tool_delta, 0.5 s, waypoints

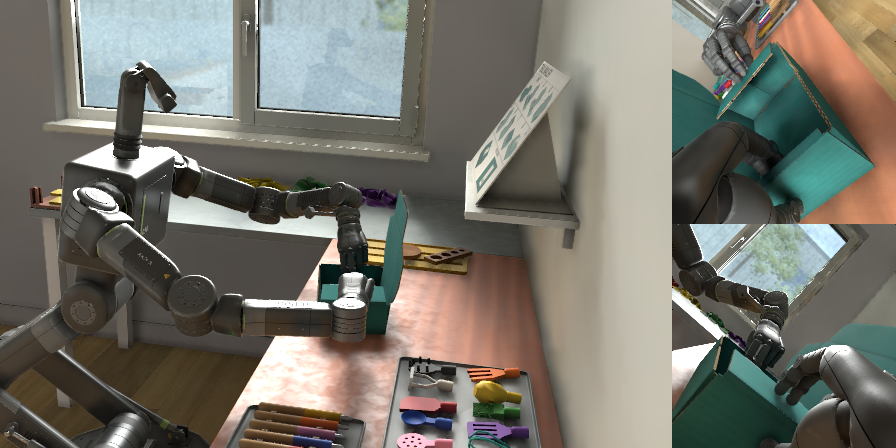R 64 655 1476, 14 67 73, 0 -73 68, 41, tips 15 20 124, 23 77 125, 6 75 125, -10 41 61, -22 40 56. L 66 689 1707, 17 98 -14, 0 14 99, 6, tips 17 -35 123, 23 -56 122, 6 -56 122, -10 -43 54, -22 -42 51. Base. Camera 731, 1 30 95, 100 -4 0

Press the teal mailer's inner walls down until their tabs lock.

R499498503503500499479t500507500i500496500m500494499r500500500l501500499 L507502523499504500494t500484494i500502499m500503499r500500502l500500500 B500500500
